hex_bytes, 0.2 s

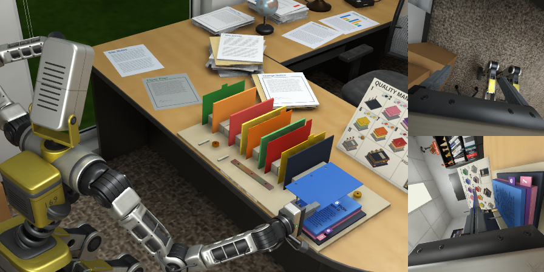R 362 1110 1163, 79 0 61, 0 100 0, 1. L -504 1053 1702, 0 100 0, 76 0 -65, 110. Base. Camera 1972, 1 59 81, 100 -2 0

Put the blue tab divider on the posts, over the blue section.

8728977F7800800800FF0800800800800800800000800800800
